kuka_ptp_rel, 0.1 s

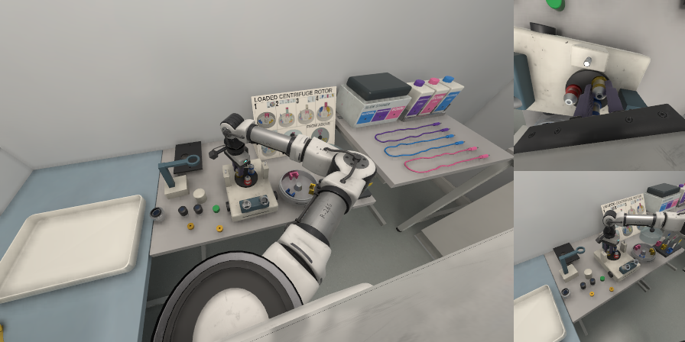R joints 64 87 -94 106 -94 87 -70, 720 -91 874, 0 0 -100, 93 38 0, 22. Torso joints 662. Base. Head -17 50. Camera 243 -23 1448, 61 -19 -77, -30 -95 0

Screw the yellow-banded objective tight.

PTP_REL {A1 0.03, A2 -0.15, A3 0.16, A4 -0.03, A5 -0.11, A6 0.22, A7 11.91}
GRIP(0.0)
